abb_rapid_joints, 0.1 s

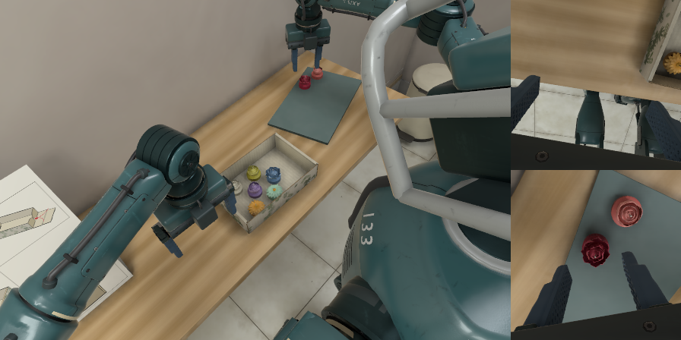R joints 95 48 -95 64 -87 90 -126, 568 -382 904, 1 0 -100, -63 -78 -1, 53. L joints 101 48 -84 124 104 -98 74, 352 162 971, 0 1 -100, -6 -100 -1, 110. Torso joints 314. Base. Camera 78 243 1477, 47 -37 -80, -70 -70 -9
T_ROB_R: MoveAbsJ [95.1,47.7,-94.6,63.6,-86.5,90.4,-125.5], vmax, fine, tool0;
T_ROB_R: g_MoveTo 52.9;
T_ROB_L: MoveAbsJ [101.4,48.0,-84.2,124.0,104.3,-97.8,73.8], vmax, fine, tool0;
T_ROB_L: g_MoveTo 110.0;
Set_torso [313.8];
Set_base [0.0,0.0,0.0];

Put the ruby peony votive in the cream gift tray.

T_ROB_R: MoveAbsJ [92.9,47.8,-94.9,63.8,-87.0,88.1,-125.4], vmax, fine, tool0;
